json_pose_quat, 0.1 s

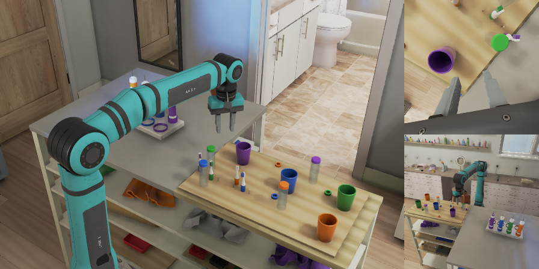R 610 -124 1031, 0 1 -100, -71 71 1, 36. Base. Camera -548 -732 1856, 72 43 -55, 51 -86 -1
{"arm": {"position": [0.610, -0.124, 1.031], "rotation": [0.001, -0.382, 0.924, 0.003], "gripper": 0.036}, "base": [0.000, 0.000, 0.000]}

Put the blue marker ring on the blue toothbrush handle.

{"arm": {"position": [0.582, -0.194, 1.019], "rotation": [-0.002, -0.324, 0.946, 0.000]}}
